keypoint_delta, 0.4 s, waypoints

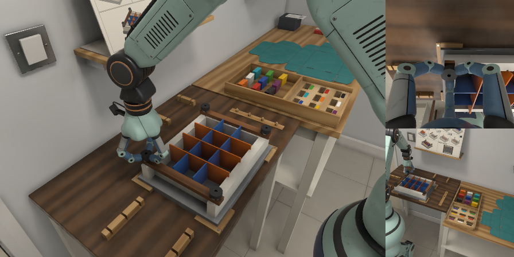R -124 471 492, 0 100 0, 90 0 43, 21, tips 0 -20 131, 15 10 131, -16 9 131. Base. Camera 554, -1 61 79, 100 2 0

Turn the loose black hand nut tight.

R499499499511500520490500480t500517489i480485481m521485481 B500500500
